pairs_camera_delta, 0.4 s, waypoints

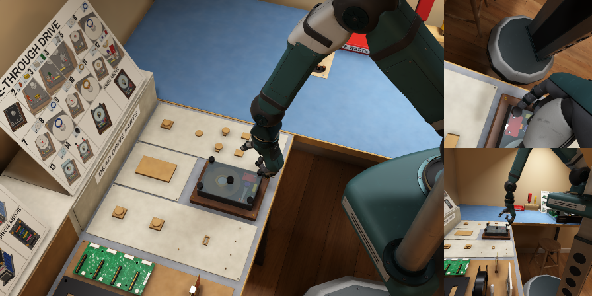R 85 34 1321, -45 18 88, 59 79 14, 49, tips 15 4 124, 15 92 125, 7 44 74. Base. Camera 1145, 0 -62 -79

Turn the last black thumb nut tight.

position x=+16 y=-6 z=+5 rotation rx=+0.0 ry=+31.5 rz=+39.7 grip=-1 thumb thumb_x=+0 thumb_y=+0 thumb_z=+0 index index_x=+0 index_y=-4 index_z=+0 middle middle_x=+0 middle_y=+0 middle_z=-1 | base forward=+0 left=+0 turn_left=+0.0
